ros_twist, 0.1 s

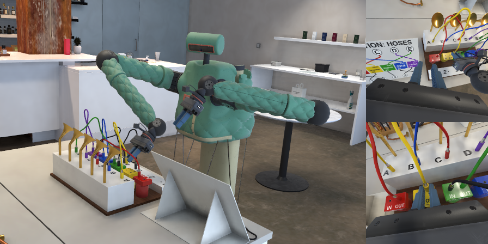R 740 213 148, 78 0 -62, 0 -100 0, 12. L 654 441 358, 59 -21 -78, -34 -94 0, 23. Base. Camera 1753 1642 780, -66 -71 -25, -74 67 6

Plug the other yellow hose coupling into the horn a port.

right_twist: {linear: {x: 0.000, y: 0.000, z: 0.000}, angular: {x: 0.00, y: 0.00, z: 0.00}}
right_gripper: {position: 0.000}
left_twist: {linear: {x: -0.022, y: 0.016, z: 0.028}, angular: {x: 0.00, y: 0.00, z: 0.00}}
left_gripper: {position: 0.023}
cmd_vel: {linear: {x: 0.000, y: 0.000}, angular: {z: 0.00}}
